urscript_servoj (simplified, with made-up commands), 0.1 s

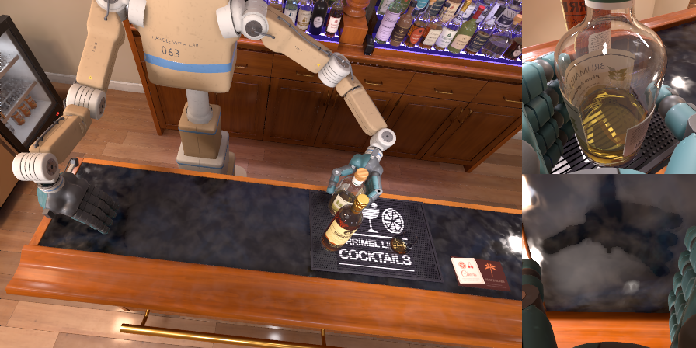R joints 53 14 57 16 -109 -82, 662 -241 48, 0 0 -100, 0 100 0, 156, tips 0 -96 181, 43 93 184, 14 93 184, -14 93 184, -43 93 184. L joints -3 66 54 153 -62 -11, 506 642 92, 84 -48 -26, -50 -87 0, 89, tips 0 61 181, 43 -54 183, 14 -54 183, -14 -54 183, -43 -54 183. Torso joints 732. Camera 1051 314 972, -56 2 -83, -9 99 8
right: servoj([0.9259, 0.2520, 0.9982, 0.2869, -1.8964, -1.4363])
right: rq_move(0)
right: set_thumb([0.000, -0.096, 0.181])
right: set_index([0.043, 0.093, 0.184])
right: set_middle([0.014, 0.093, 0.184])
right: set_ring([-0.014, 0.093, 0.184])
right: set_little([-0.043, 0.093, 0.184])
left: servoj([-0.0543, 1.1445, 0.9478, 2.6722, -1.0747, -0.1938])
left: rq_move(109)
left: set_thumb([0.000, 0.061, 0.181])
left: set_index([0.043, -0.054, 0.183])
left: set_middle([0.014, -0.054, 0.183])
left: set_ring([-0.014, -0.054, 0.183])
left: set_little([-0.043, -0.054, 0.183])
set_torso([0.732])

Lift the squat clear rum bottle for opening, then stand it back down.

right: servoj([0.9252, 0.2527, 0.9991, 0.2874, -1.8968, -1.4365])
left: servoj([-0.0569, 1.1452, 0.9515, 2.6737, -1.0729, -0.1921])
left: rq_move(121)
left: set_thumb([0.000, 0.057, 0.181])
left: set_index([0.043, -0.049, 0.183])
left: set_middle([0.014, -0.049, 0.183])
left: set_ring([-0.014, -0.049, 0.183])
left: set_little([-0.043, -0.056, 0.183])
